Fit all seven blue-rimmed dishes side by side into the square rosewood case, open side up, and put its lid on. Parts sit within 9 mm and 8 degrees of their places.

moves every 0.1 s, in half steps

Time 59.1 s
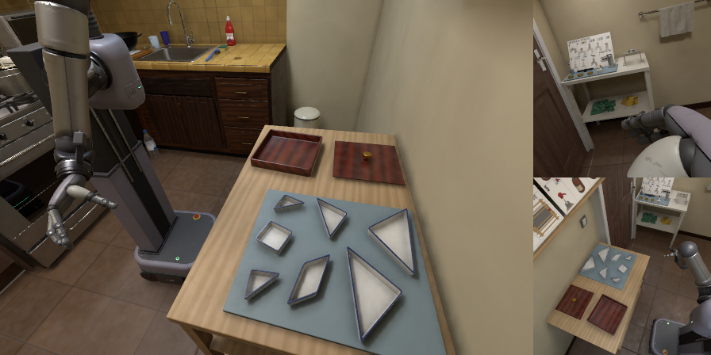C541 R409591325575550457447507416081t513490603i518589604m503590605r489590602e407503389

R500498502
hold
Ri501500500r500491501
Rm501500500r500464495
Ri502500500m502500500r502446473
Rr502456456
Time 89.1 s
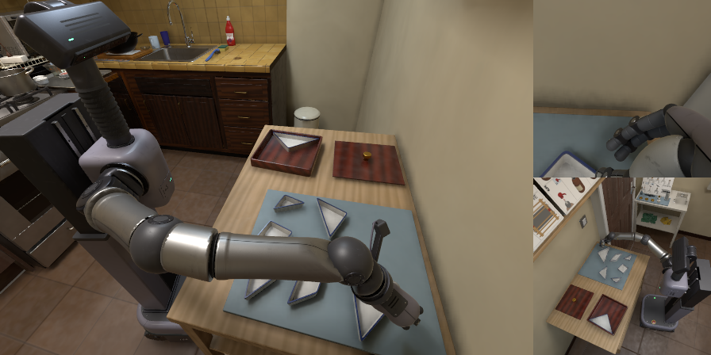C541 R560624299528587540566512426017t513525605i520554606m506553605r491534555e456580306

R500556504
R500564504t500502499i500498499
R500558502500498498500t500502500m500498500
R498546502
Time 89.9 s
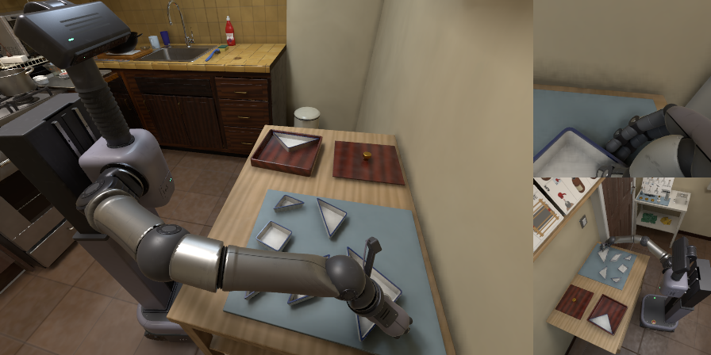C541 R560637299528587540567512426013t513526605i520552605m506552605r491534555e457586305

Rt500506500m500495500
Rt500506500i500495500m500495500
Rt500506500i500493500m500495500
Rt500501500i500493500m500495500
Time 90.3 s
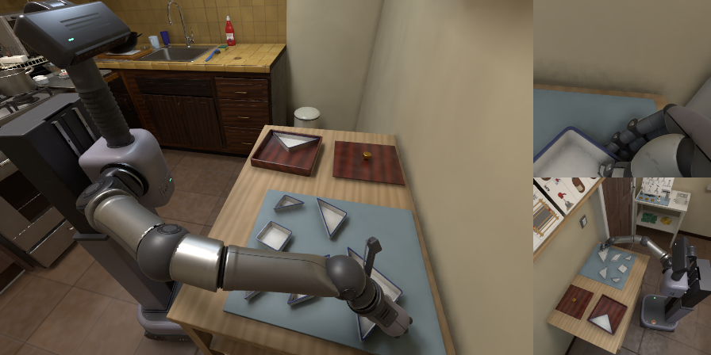C541 R560637299528587540567512426003t513532605i520547606m506547605r491534555e457586305

Rt500503499i500497499m500499499
Rt500508497i499497498m499498498r500500499
Rt501514495i499497497m499497497r500500497
Rt501515494m499496498
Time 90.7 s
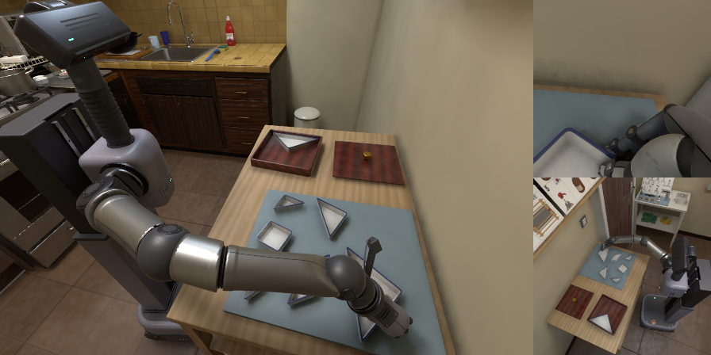C541 R560637299528587540566512426000t513532605i520545606m505545604r491534554e457586305

Rt501514495i499496497
Rt501514495i498494497m500494498r500500498
R498494502t501513496i498493498r500500498
R498476502
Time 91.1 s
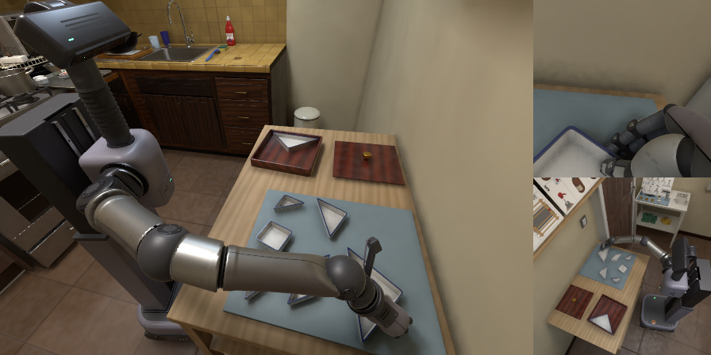C541 R560637299528587540567512426000t513534605i520546605m505545605r491534552e457586305

R498454502r500500498
R498420502
R496396504r500501498
R489380521500502500500
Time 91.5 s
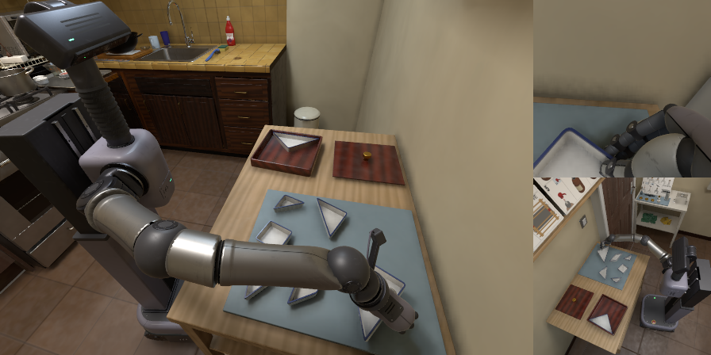C541 R560628299528587540566512426000t512532605i519545605m506546605r491534550e457582305

R478378543
R465402578500506500500i499496499r500501498
R450434605500508500500
R441466626500510500500
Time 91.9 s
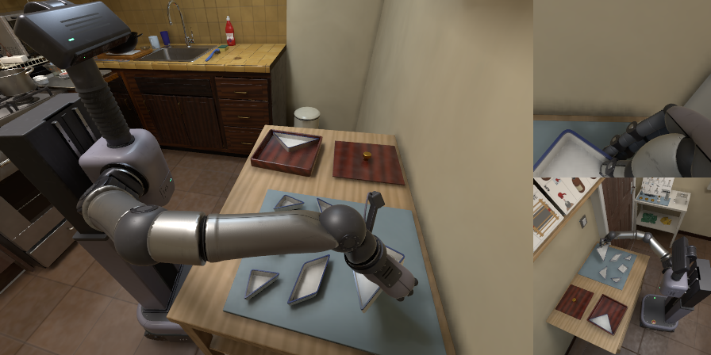C541 R557612308529587539565512425000t512532605i519545606m506546605r491536548e452572305

R436484634500510500500e463430510
R434494638500510500500e471436520
R434498640500510500500
R434498640500512502500
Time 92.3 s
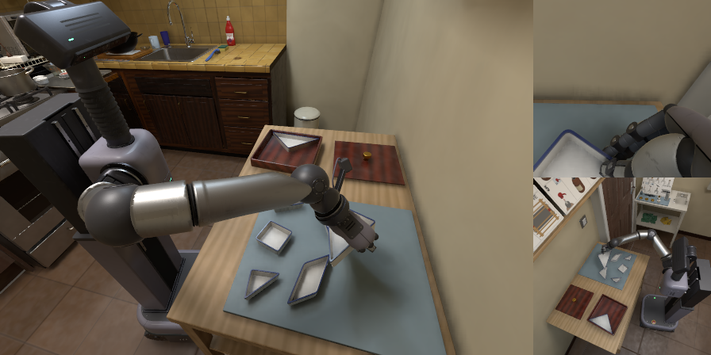C541 R547611329531587537561512421000t512532605i519545606m506546605r491536547e447562307

R434498640500512502500
R434498640500512502500
R434498640500510500500
R434498640500510500500
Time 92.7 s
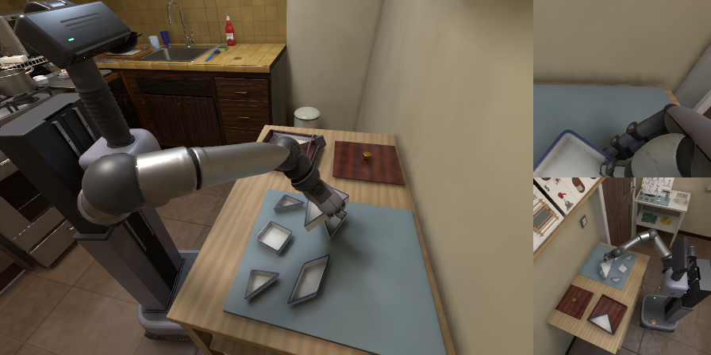C541 R538611351533588535556512418000t512532605i519545606m506546605r491536547e447555316

R436498640500510500500t503515495i500496498m499493496r500501500
R436498640502510500500
R436498640502510500500
R434498640502510500500
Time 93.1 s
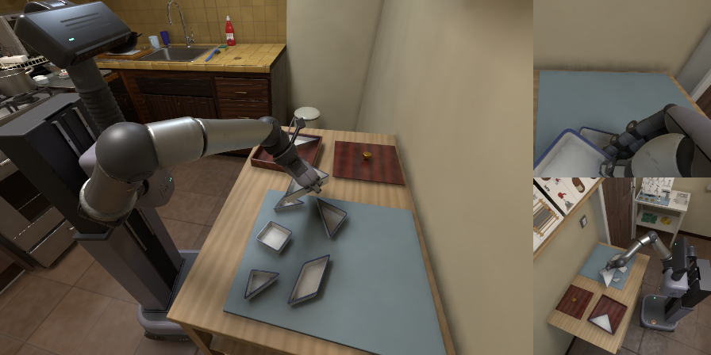C541 R528611372535587533551512415000t513532605i520545605m505546605r491537547e448549328

R436500638500510502500
R439502630500510502500
R445504619500508502500
R456508597500508500500
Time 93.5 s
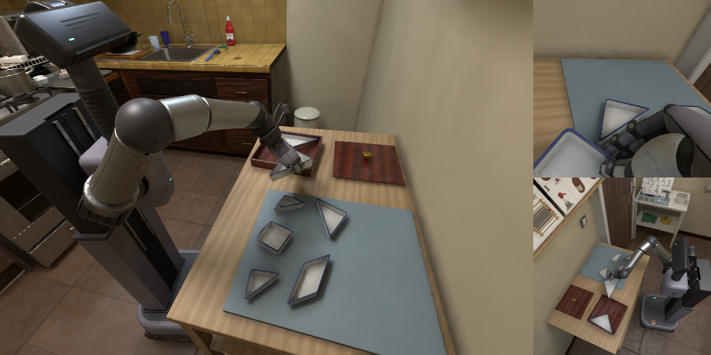C541 R519611393537588531546512412000t513533605i520545605m505546605r491537547e449546343

R464508574
R479506545
R487502523
hold
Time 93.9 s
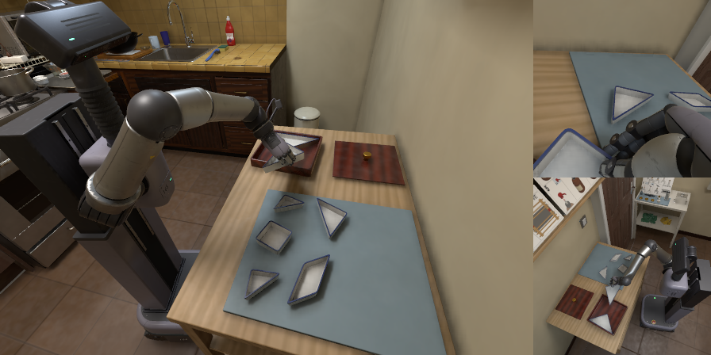C541 R515613402538588530544512411000t513533605i520545605m505546605r491537547e450547350

hold
hold
B500501500
B498508500
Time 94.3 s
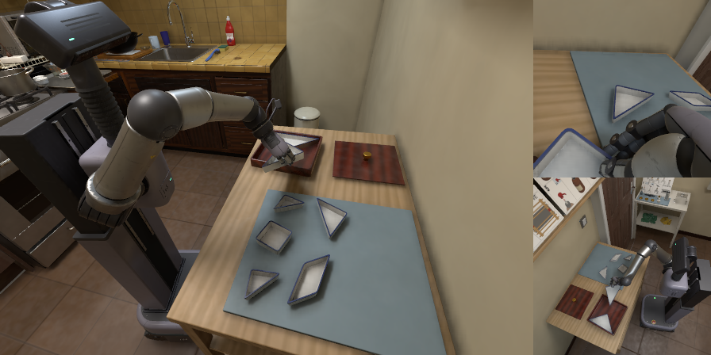C541 R515613402538588530544512411000t513533605i520545605m505546605r491537547e450547350

B494521500
B490536500
R495496510500500500500 B486549501
B484557501
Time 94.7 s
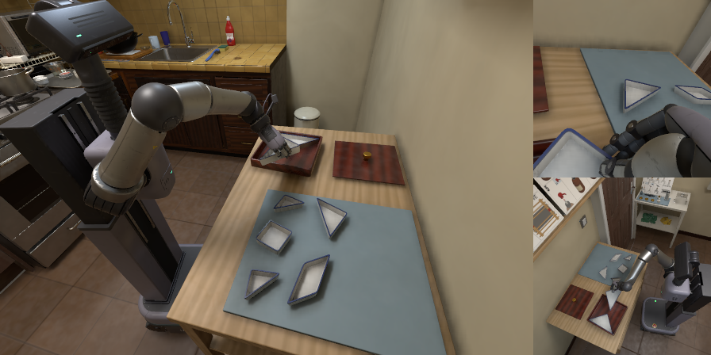C541 R512613411537587531545512411000t513533605i520545605m505546605r491537547e446547363

R498498502 B483560501
B484557501
Rt504515495 B486550501
R500498498 B489540500
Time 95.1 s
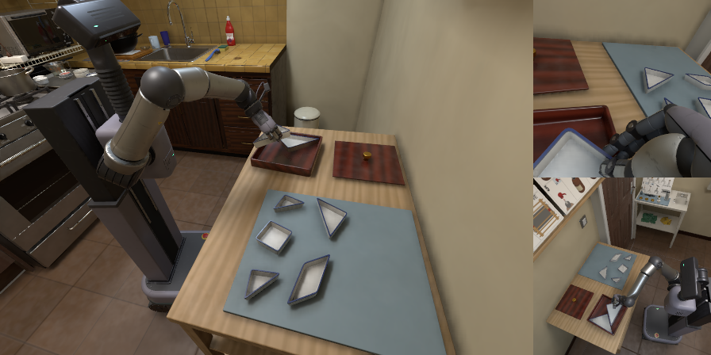C541 R505612439537588531545512411000t513533605i520545605m505546605r491537547e441547386

B493526500
hold
hold
hold
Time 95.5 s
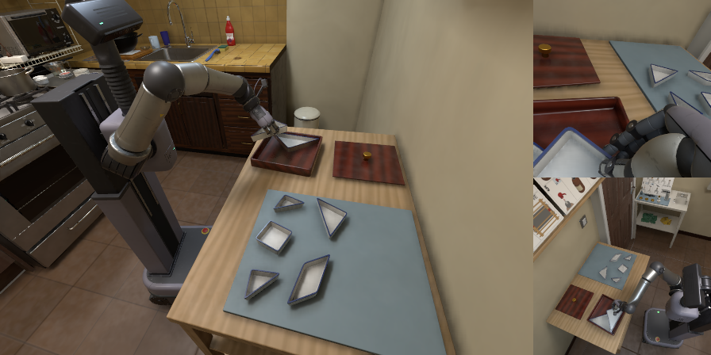C541 R504612446537588531545512411000t513533605i520545605m505546605r491537547e439547393

hold
hold
hold
hold
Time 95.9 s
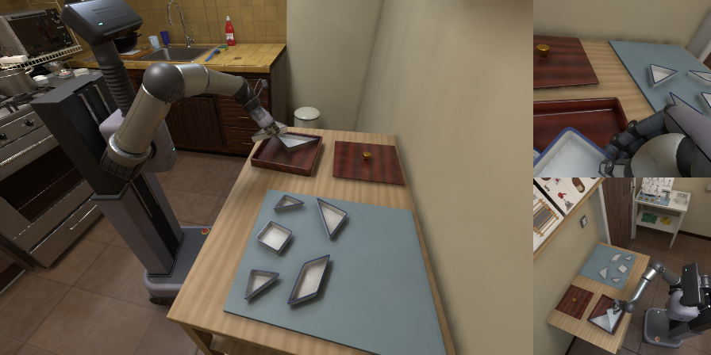C541 R504612445537588531545512411000t513533605i520545605m505546605r491537547e439547393

hold
R498512500500496500500
R496528502500494500500
R496544502500492500500
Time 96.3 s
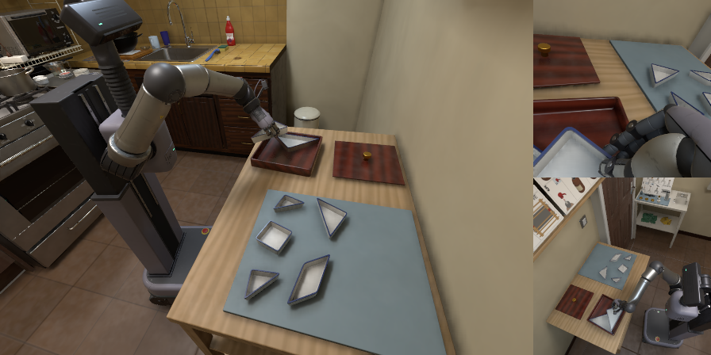C541 R504614445537588531546512412000t513533605i520545605m505546605r491537547e439547393

R496550502500492500500
R498550502
R498548500502496500500
R498546500
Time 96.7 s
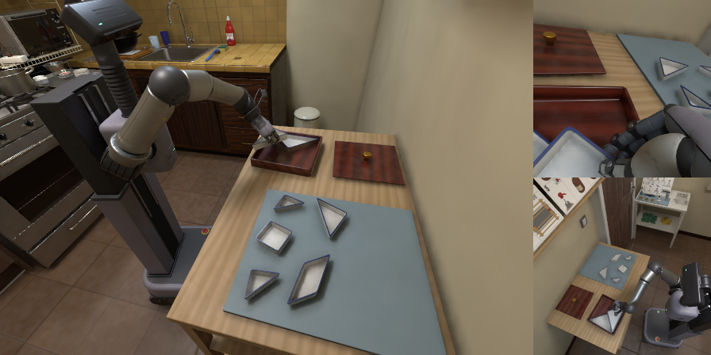C541 R504622446536588533549512414000t513533605i520545605m505546605r491537547e442549394

R498542500
R498540500
R498538500
R498536500t502515494
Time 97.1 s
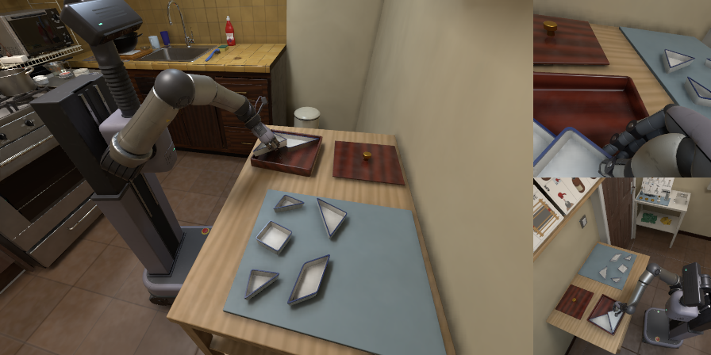C541 R504629446536587533549513414000t513533605i520545605m505546605r491537547e444551395

R496534500
R496532502
R496530502
R496528504
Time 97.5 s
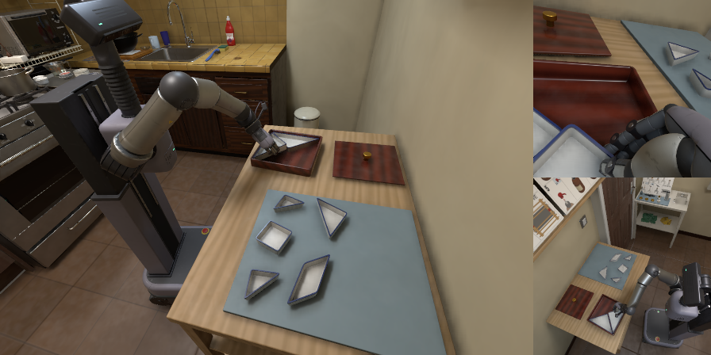C541 R504634446536587533549513414000t513533605i520546606m505546605r491537547e445553397

R498526504
R498518502
hold
R498502500498500500500i498493498
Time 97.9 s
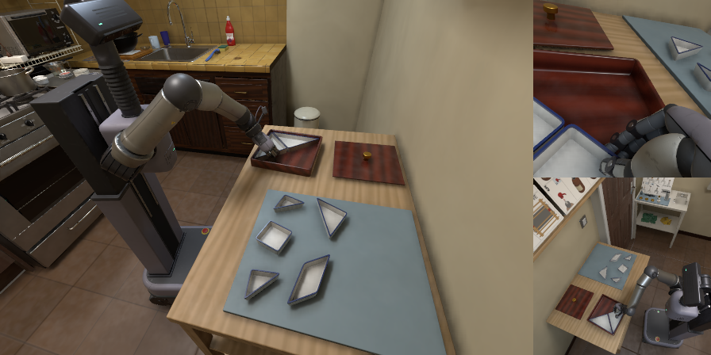C541 R503637446536587533549513414000t514534605i521546606m505546605r491537547e446555398

hold
hold
hold
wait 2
R500500500
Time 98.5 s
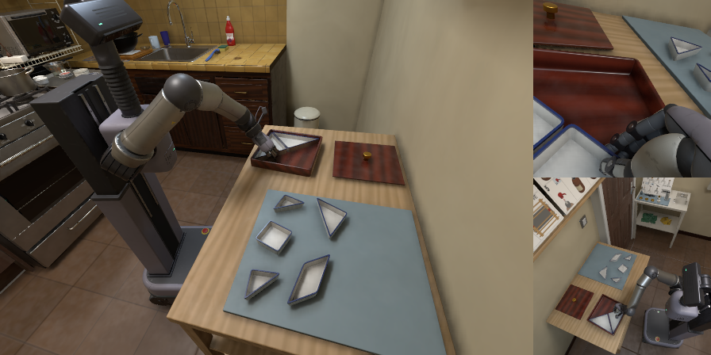C541 R503638446535588533549512414000t514534605i520547606m505545605r491537547e446555398

hold
R500500498t501513495i498493497
hold
hold
R498498500
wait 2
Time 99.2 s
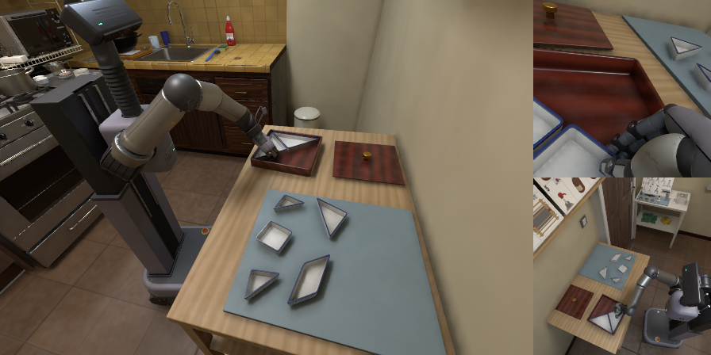C541 R503638446535588533549512414000t514534605i519546606m505545605r491537547e446555398

R498498504500498500500
R496498504500496500500
hold
R496500504500496500500t500513495
R498498502
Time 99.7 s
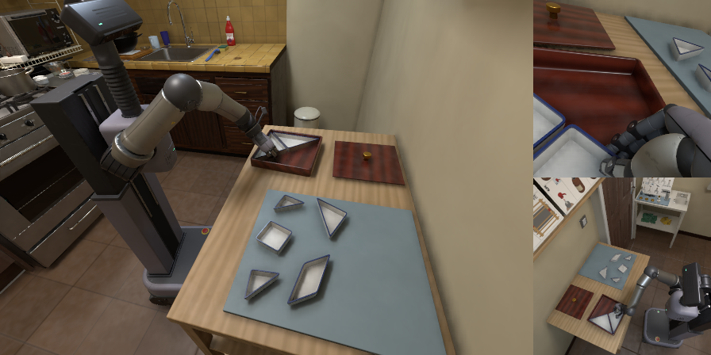C541 R503638446535588533551512415000t514534605i519546606m505545605r491537547e446555398

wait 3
Rt500507498i500497499m500497499
Rt501500500i500499500m500499500
Rt500498500i500501500m500501500
Rt500497500i500503500m500503500
Rt500497500i500504500m500504500
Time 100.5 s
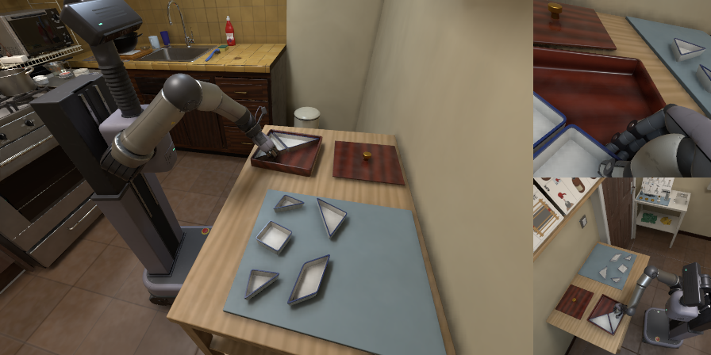C541 R503638446535588534552512415003t514532605i520548606m505546605r491537547e446555398

Rt499493500i499507500m500508500r500499502
Ri500505499m500505500r500499504
Ri500503499r500499504
Rm500501500r500499505
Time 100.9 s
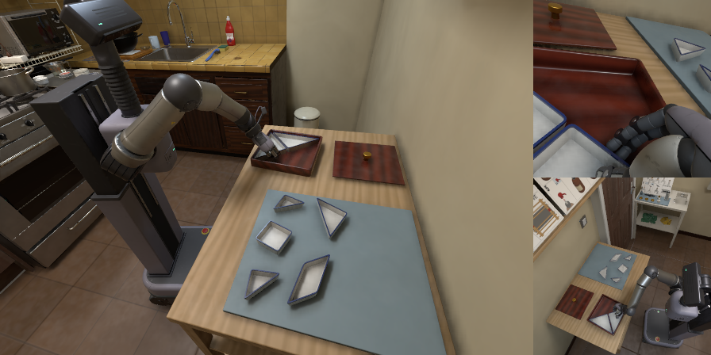C541 R503638446535588534552512415015t513526605i519554605m505553605r491536550e446555398

R498490500t500500499r500499504
R498470500r500499504
R502444496500498500500
R507422482498494498500
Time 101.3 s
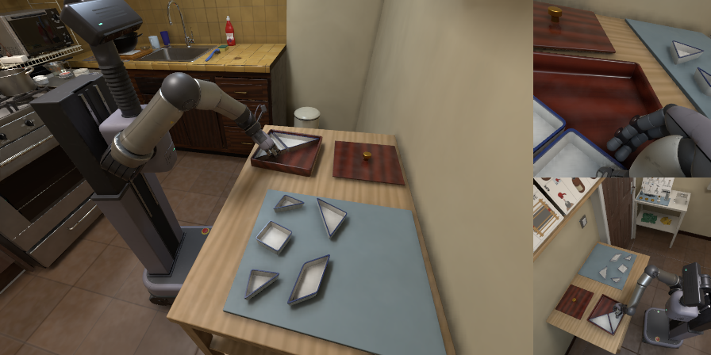C541 R503635446535588534552512415016t513525604i520554605m505554605r491534555e445553397

R518416457494486498500
R530430424488474495500
R540452398482466493500
R548474381479460487500
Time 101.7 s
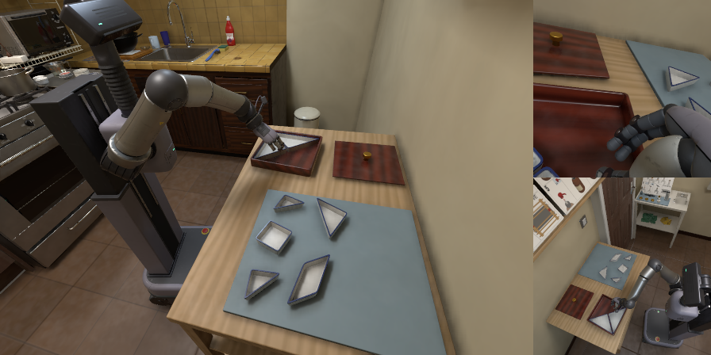C541 R507623437533589533561507421016t513525604i520554605m505554605r491534555e441549386

R547490377479458483500
R545498377481458481500
R543500379481460477500i500499500
R544500381479462477500
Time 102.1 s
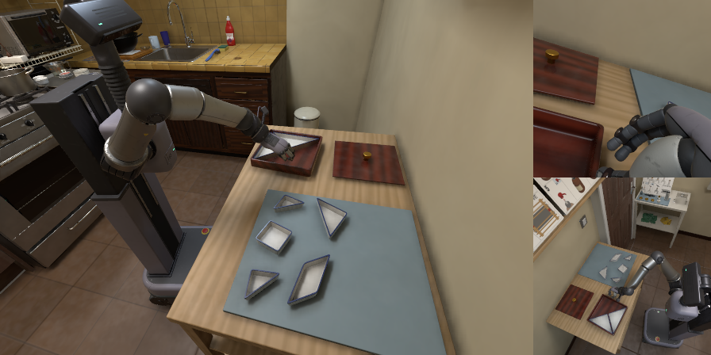C541 R515622418534589531577493436016t513525604i520554605m505554605r491534555e437549370

R544500381479462477500
R547498379477460479500
R547498375477460483500
R551500371477458487500
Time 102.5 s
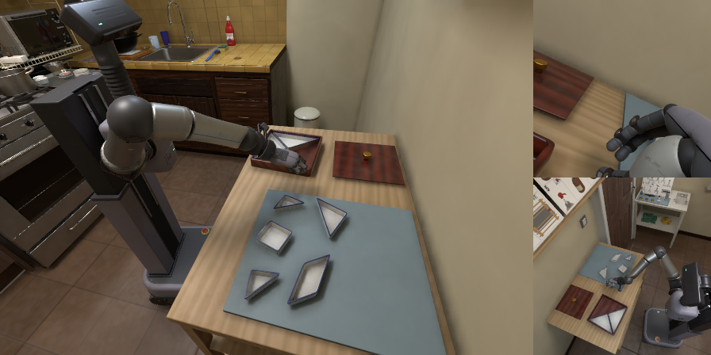C541 R522622399538588528586477455016t513525604i520553605m505554605r491534555e433552357

R551500367477458491500
R553502367480456493500
R551504371484458493500
R548514381488460493500
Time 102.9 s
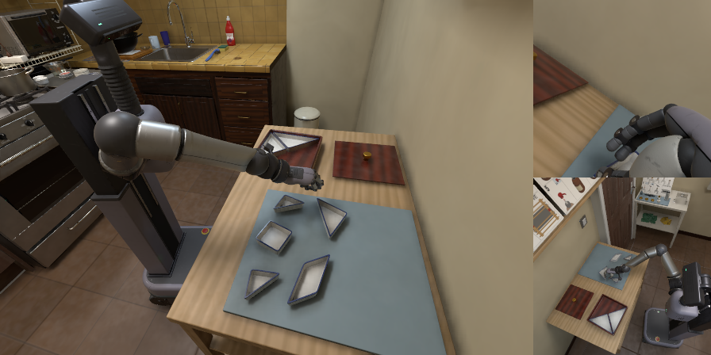C541 R530623378535590527593469479016t513525604i520553605m505554605r491534555e430556350

R538522398490466493500
R530528418494474492500
R519522443496480492500
R510514467
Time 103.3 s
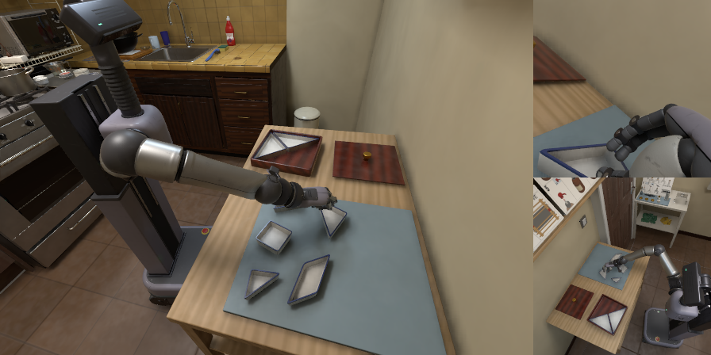C541 R536626364534589529594465496016t513525604i520553605m505554605r491534555e432564345

hold
hold
hold
hold
hold
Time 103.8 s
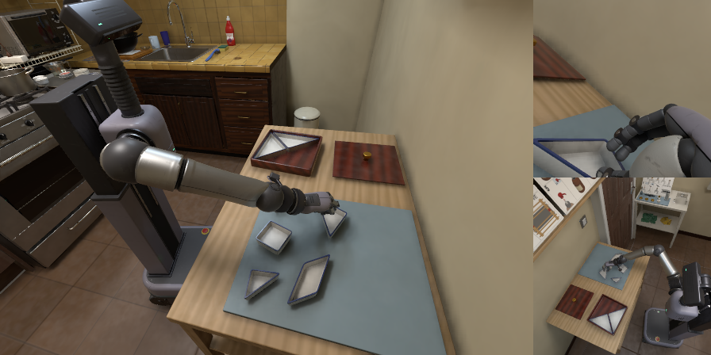C541 R536627362535589529593464498016t513525604i520553605m505554605r491534555e432566343

hold
R500496504
hold
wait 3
R498512504
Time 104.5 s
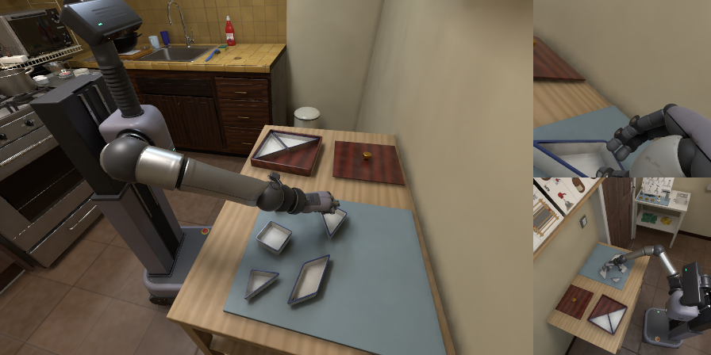C541 R536627362535589529593464498016t513525604i520553605m505554605r491534555e433566343

R498526504
R498540504
R500544502t500502500i500499500m500498500
R500540502t500503500
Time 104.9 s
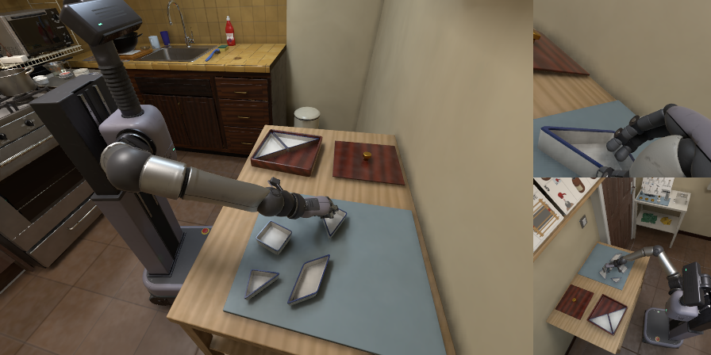C541 R537633362535589529593464498015t513526604i520553605m505553605r491534555e433570341

R498532502t500501500
R498520502t500502500i500499500
Rt500499500i500501500
Rt500503499i500499499m500498499
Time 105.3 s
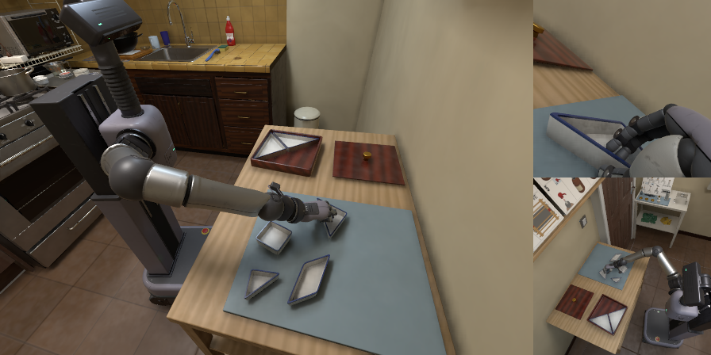C541 R537637362535589529593464498012t513527604i520552605m505552605r491534555e434574340

Rt500503500i500497500m500496500
hold
Rm500496501
Rt500503500i500496500m500496500
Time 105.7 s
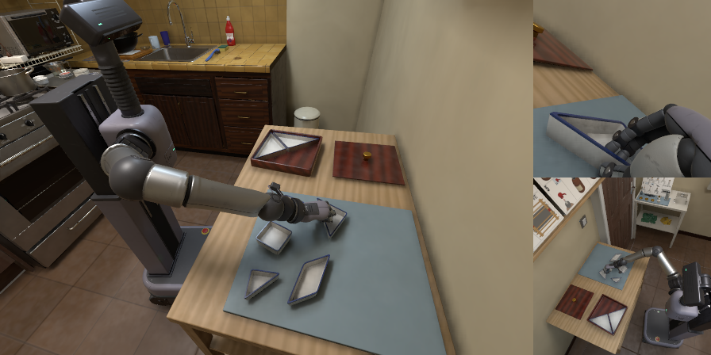C541 R537637362535589529593464498006t513530604i520549605m505547605r491534555e434574339

Ri500496500m500495500
Rt500503500i500496500m500495500
Rt499498500i500495500m500500499
Rt499500500i500497500m500498499
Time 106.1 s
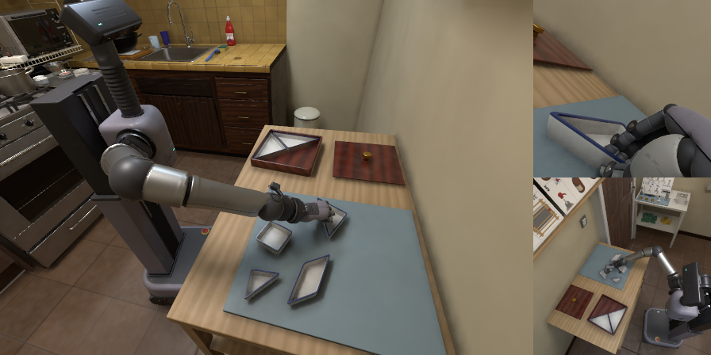C541 R537636362535589529593464498003t513530605i520545606m506545606r491534555e434574339

Rt500505498i500499499m499496498r500500499
Rt501511497i499498498m499494498r500500498
Rt501513496i499497498
Rr500500498
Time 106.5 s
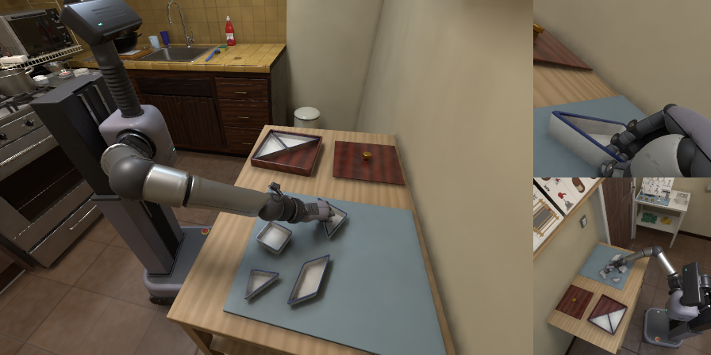C541 R537637362535589529593464498000t513532604i520545605m505545606r491534554e434574339

Rt501510496i499496498m500494497r500500498
Rr500500498
Rr500500498
hold
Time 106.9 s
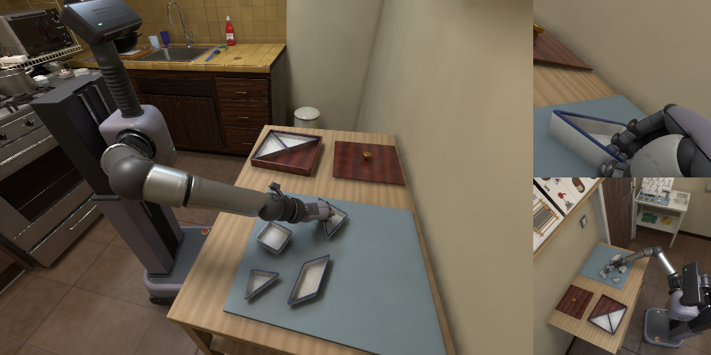C541 R537637362535589529593464498000t513532604i519545605m506544605r491534551e434574339

Rr500500498
R498494502
R498480502
R498460504t501510497r500501498
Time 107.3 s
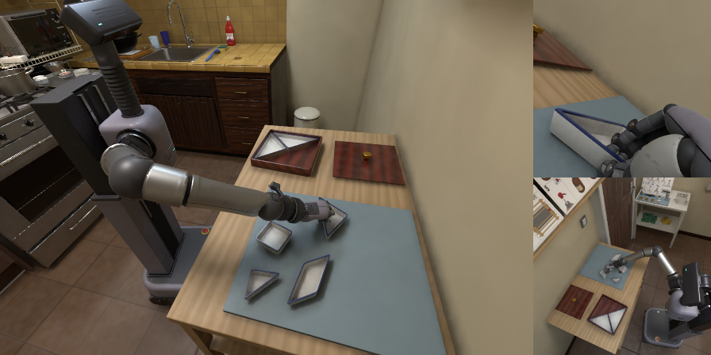C541 R537636362535589529593464498000t513532604i519545605m506544605r491534550e434573340

R499432510498504500500
R495414520498508500500
R490418545500522500500
R486434569500534500500r500501499
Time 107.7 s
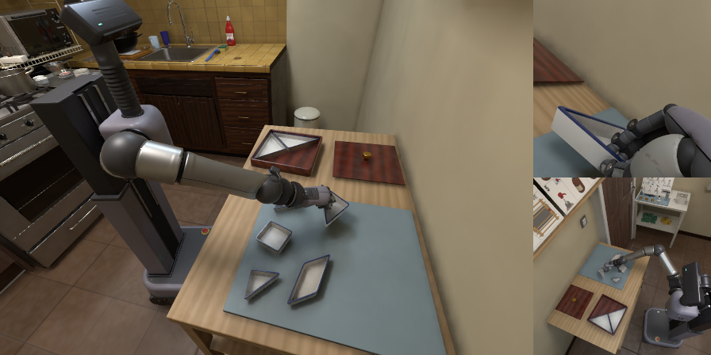C541 R536624366536589527593464493000t513532604i520546605m506544605r491535548e432564345

R483460589500544500500e496456536
R481478599498548500500e510468540
R479492601498550500500e523476549
R477498601498550500500e534474568
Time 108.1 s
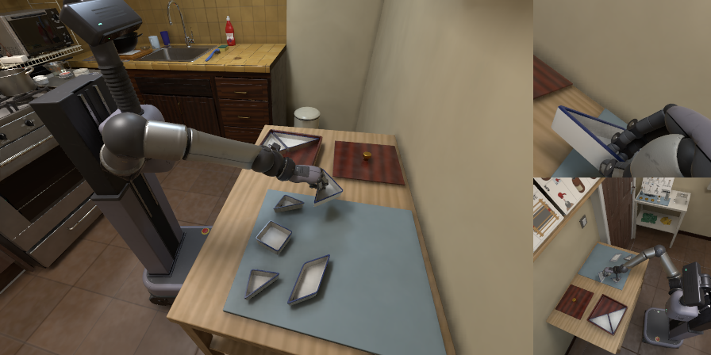C541 R534621380542589517588464470000t513532604i520546605m506544605r491536547e433557351

R478500603500550498500
R480498603500550498500
R480498603500550498500
R482498603498550500500
